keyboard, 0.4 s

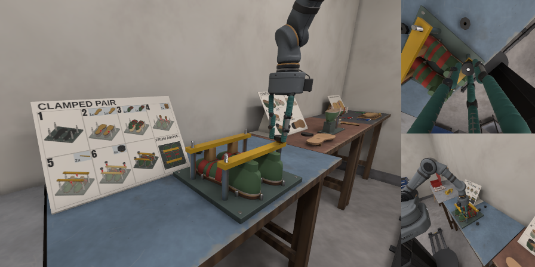R 263 165 594, 0 100 0, 85 0 53, 35. Base. Camera 311, 0 26 97, 100 0 0

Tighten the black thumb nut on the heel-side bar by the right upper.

> e3 x7
